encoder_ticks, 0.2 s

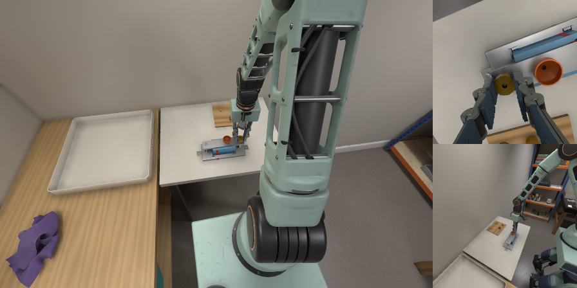R joints 11 29 2 123 -4 29 3, 421 -62 90, -2 -1 -100, 13 99 -1, 25. Torso joints 409. Base. Camera -10 121 713, 55 -10 -83, -19 -98 0
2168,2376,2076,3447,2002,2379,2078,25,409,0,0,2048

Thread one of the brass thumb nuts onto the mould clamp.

2131,2378,2038,3444,2033,2382,2186,0,409,0,0,2048
